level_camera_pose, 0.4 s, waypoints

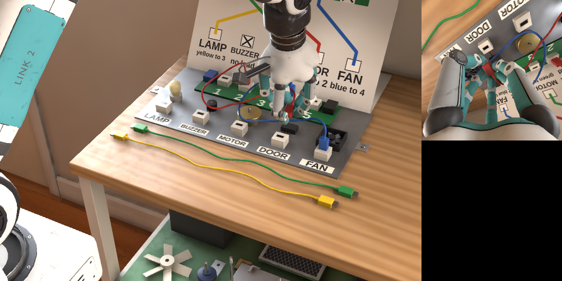R 117 684 960, 7 99 14, 41 -16 90, 30, tips 0 -32 146, 14 -4 149, 10 15 146, -11 15 147, -15 -4 150. Base. Camera 1583, -3 62 78, 100 4 0
R529671490507599514541484590030t500500500i500500500m500500500r500500500l500500500 B500500500

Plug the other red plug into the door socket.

R530676495506599512547486587030i497501499l503500499
